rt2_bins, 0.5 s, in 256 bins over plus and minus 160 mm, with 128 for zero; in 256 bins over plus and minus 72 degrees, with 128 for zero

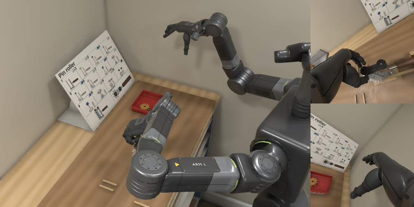R 597 -182 331, 38 -1 -92, 92 0 38, 96, tips 15 -12 123, 21 106 124, 4 106 125, -13 107 122, -28 104 102. L 457 231 157, 0 -2 -100, -92 -39 0, 32, tips 15 -23 124, 24 -70 126, 6 -70 125, -10 -40 66, -21 -40 59. Base. Camera -148 914 1100, 47 -61 -64, -78 -62 1

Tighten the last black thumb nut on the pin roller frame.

0 128 127 128 128 128 128 0 128 128 128 128 128 128 128 128 128 128 128 128 128 128 128 128 127 128 129 128 227 169 128 128 128 128 128 128 128 128 128 128 128 128 128 128 128 128 128 128
